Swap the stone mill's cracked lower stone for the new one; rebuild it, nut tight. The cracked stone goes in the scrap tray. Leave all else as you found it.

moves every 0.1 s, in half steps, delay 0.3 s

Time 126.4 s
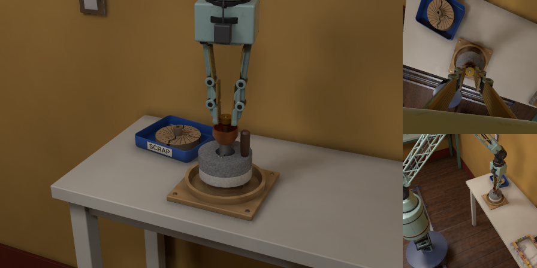C526 R513613519500600500598500478026e467446449

hold
R500500500500482500500
R500500500500450500500
R500500500500426500500
R500500500500420500500
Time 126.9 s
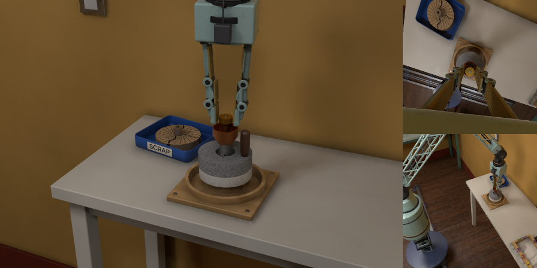C526 R513613519500600500598500478036e467445449

R500500500500420500500
R500500500500420500500
R500500500500420500500
R500500500500420500500
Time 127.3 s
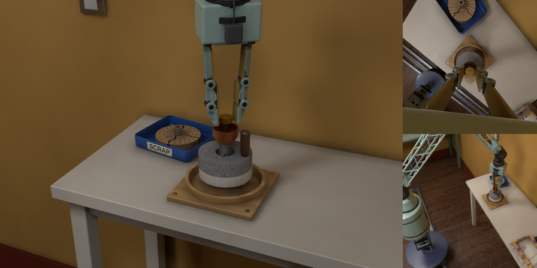C526 R513613519500600500597500526036e467445449

R500500500500420500500
R500500500500420500500
R500500500500420500500
R500500500500420500500
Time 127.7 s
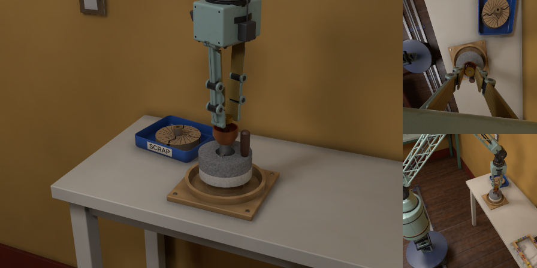C526 R513613519500600500564500577036e467446449

R500500500500420500500
R500500500500420500500
R500498500500420500500
R500498500500420500500
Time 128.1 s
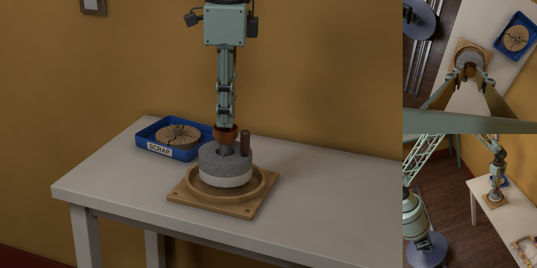C526 R513613519500600500516500599036e467446449

R500500500500420500500
R500502500500420500500
R500500500500422500500
R500498500500422500500
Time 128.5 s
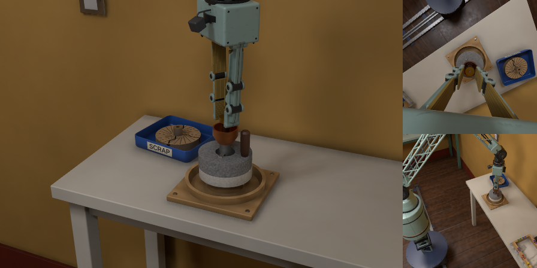C526 R513613519500600500449500586036e467445449

R500500500500420500500
R500500500500420500500
R500500500500420500500
R500500500500420500500
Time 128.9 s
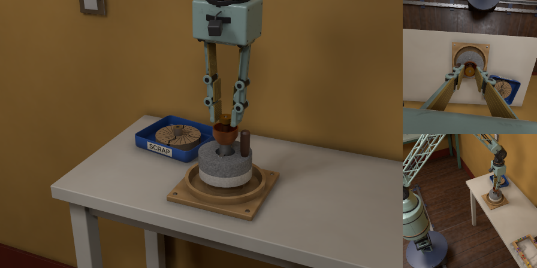C526 R513613519500600500409500542036e467445449

R500500500500420500500
R500500500500420500500
R500500500500420500500
R500500500500422500500
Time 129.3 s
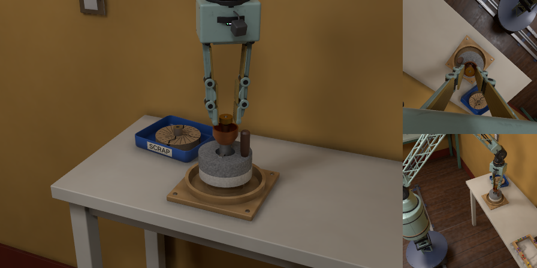C526 R513613519500600500402500481036e467445449

R500500500500422500500
R500498500500420500500
R500500502502420500500
R500500500502444500500
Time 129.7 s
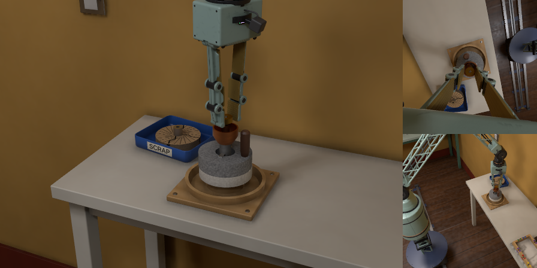C526 R513613519500600500430500429036e467446449

R500500498500478500500
R500500500
R500500502500502500464
R500500500
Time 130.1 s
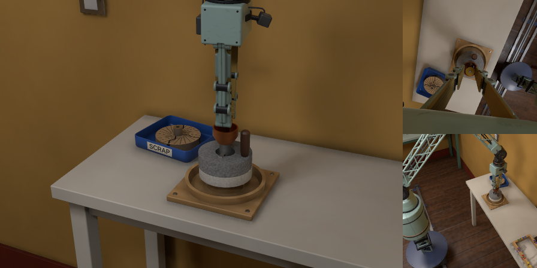C526 R513613519500600500477500403036e467445449

hold
hold
hold
hold
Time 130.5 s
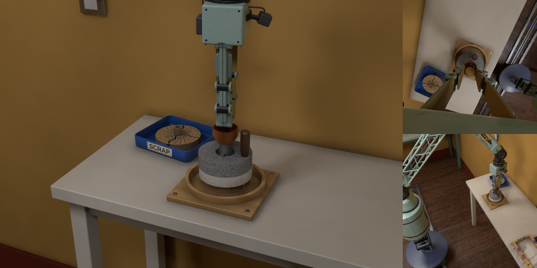C526 R513613519500600500478500402036e467445449

hold
R500500500500524500500
R500500500500556500500
R500500500500574500500
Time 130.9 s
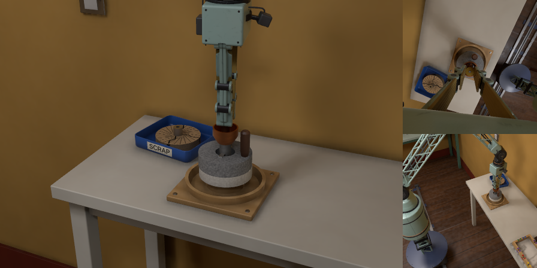C526 R513613519500600501478500402027e467445449

R500500500500578500500
R500500500500580500500
R500500500500580500500
R500500500500580500500
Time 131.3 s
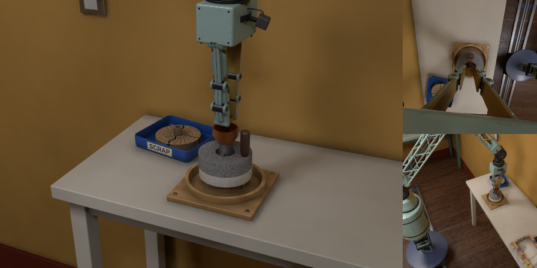C526 R513613519500600500446500416027e467445449

R500500500500578502500
R500500500500578500500
R500500500500580500500
R500500500500580502500
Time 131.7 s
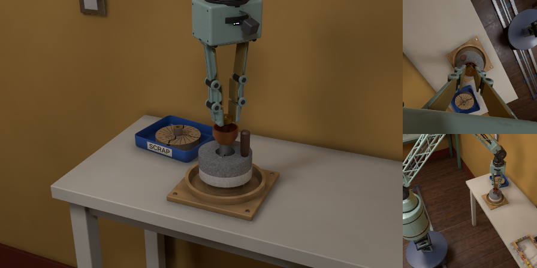C526 R513613519500600500407500462027e467445449

R500500500500578502500
R500500500500578500500
R500500500500580500500
R500500500500580502500
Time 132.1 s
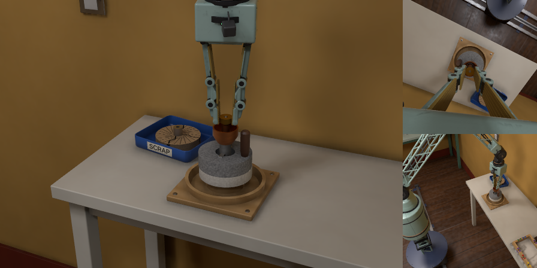C526 R513613519500600500402500521027e467445449

R500500500502578500500
R500500500502578500500
R500500500500580500500
R500500500500580502500
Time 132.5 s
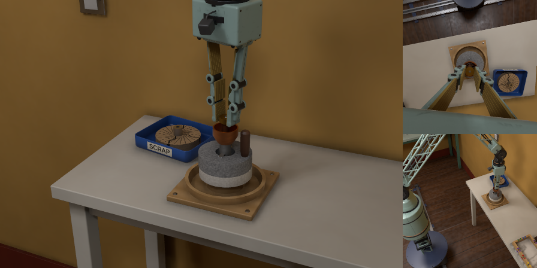C526 R513613519500600500432500573027e467445449

R500500500502580502500
R500500500500580500500
R500500500500578500500
R500500500502578500500
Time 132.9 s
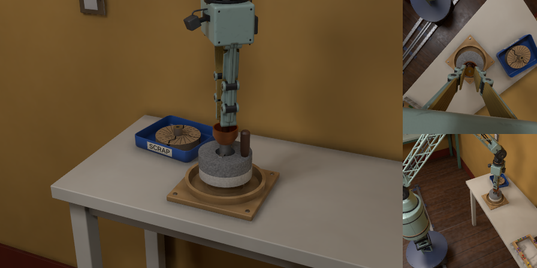C526 R513613519501600500478500598027e467445449

R500500500500580500500
R500500500500580500500
R500500500502578500500
R500500500500578500500
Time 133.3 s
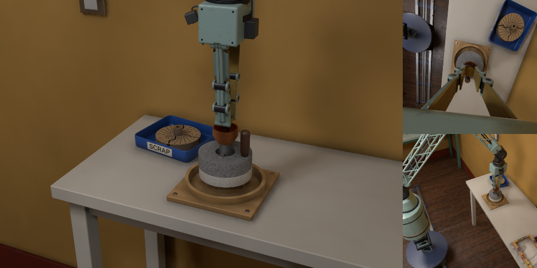C526 R513613519500600500537500593027e467445449

R500500500500580500500
R500500500500578500500
R500500500500570500500
R500500500500560500500
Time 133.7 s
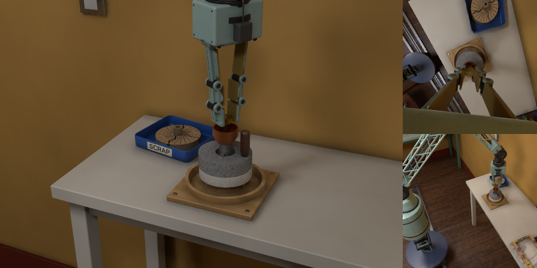C526 R513613519500600500587500549027e467445449

R500500500500552500500
R500500500500542500500
R500500500500526500500
hold
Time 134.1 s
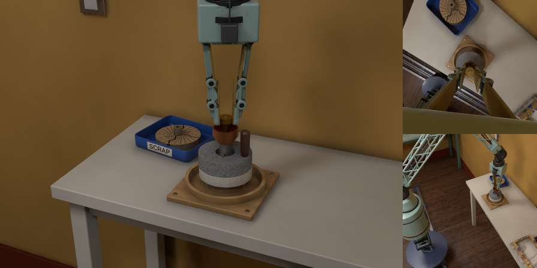C526 R513613519500600500600500503027e467446449

hold
R500500500500504500514
hold
hold
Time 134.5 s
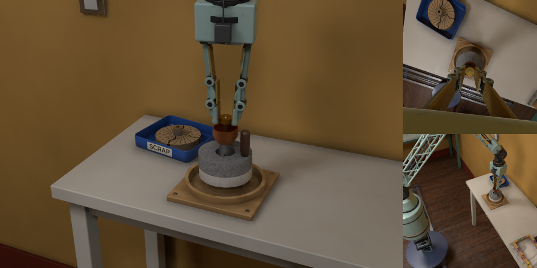C526 R513613519500600500598500480028e467445449

hold
R500498500500500500528
R500492500500500500500
R500480500
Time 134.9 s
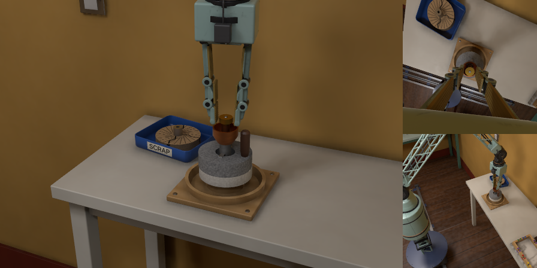C526 R513613519500600500598500479038e467445449

R500462500
R500446500
R500440500
R500444500
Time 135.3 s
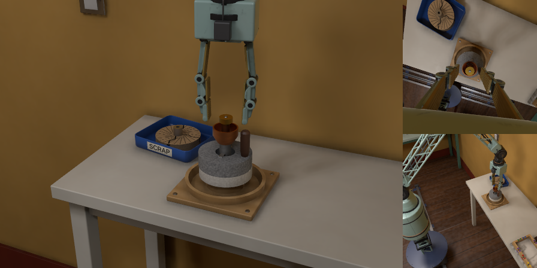C526 R513611519500600500598500478070e466444448

R500460500
R502476500
R500490500
hold
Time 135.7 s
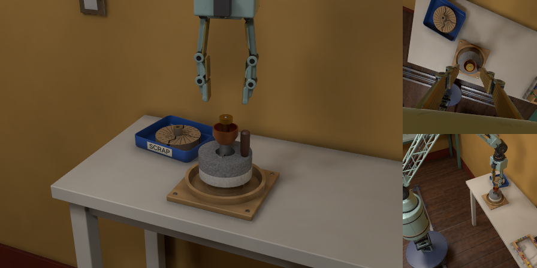C526 R513599519500600500598500478070e463439443

hold
hold
hold
hold
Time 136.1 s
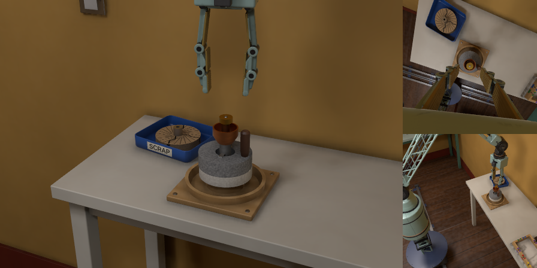C526 R513596519500600500598500478070e462438442

hold
hold
hold
hold
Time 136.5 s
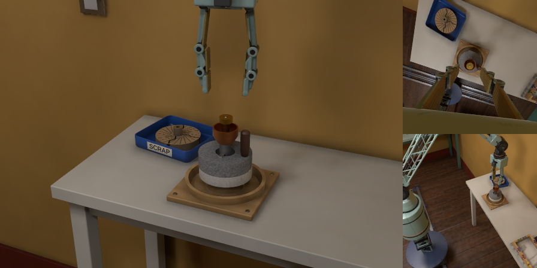C526 R513596519500600500598500478070e462438442

hold
hold
hold
hold
